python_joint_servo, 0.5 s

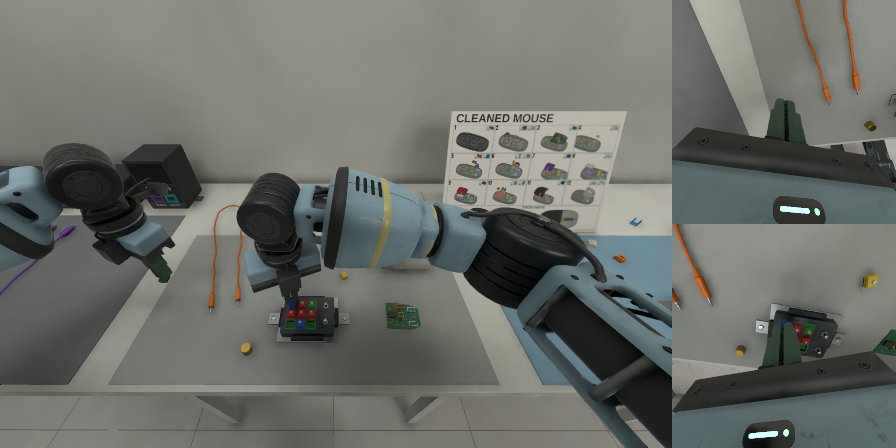R joints 111 0 -82 86 80 -96 63, 454 85 52, -1 1 -100, 39 -92 -2, 3. L joints 109 61 -74 108 86 -97 24, 489 333 80, 0 1 -100, -38 -92 0, 2. Torso joints 353. Base. Head 0 43. Camera 216 0 457, 73 0 -68, 0 -100 0
right.servo_j([1.936, -0.008, -1.436, 1.503, 1.401, -1.682, 1.093])
right.gripper.move(0.003)
left.servo_j([1.903, 1.071, -1.292, 1.893, 1.506, -1.700, 0.413])
left.gripper.move(0.002)
torso.move(0.353)
base.move(0.000, 0.000, 0.000)
head.move(-0.001, 0.751)

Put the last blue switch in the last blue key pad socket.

right.servo_j([1.924, 0.000, -1.442, 1.517, 1.381, -1.666, 1.097])
left.gripper.move(0.001)
head.move(-0.001, 0.750)
